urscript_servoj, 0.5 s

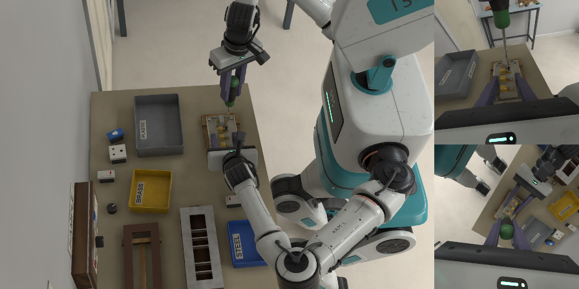R joints 121 25 -91 98 -61 98 -47, 394 -75 194, 1 0 -100, 85 53 1, 29. L joints 87 45 -104 118 -75 20 -28, 402 -49 29, 9 -85 -51, -99 -11 0, 50. Torso joints 205. Base. Camera 510 872 1243, -6 -59 -80, -100 2 5
servoj([2.1185, 0.4397, -1.5852, 1.7074, -1.0596, 1.7127, -0.8249]) # right
rq_move(198) # right
servoj([1.5138, 0.7885, -1.8076, 2.0621, -1.3100, 0.3489, -0.4947]) # left
rq_move(155) # left
set_torso([0.205])
set_base([0.000, 0.000, 0.0000])

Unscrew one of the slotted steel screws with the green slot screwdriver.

servoj([2.0963, 0.4367, -1.5597, 1.6952, -1.0671, 1.7376, -0.9258]) # right
rq_move(254) # right
servoj([1.5160, 0.7793, -1.8244, 2.0537, -1.3237, 0.3586, -0.4845]) # left
set_base([0.000, 0.000, -0.0001])
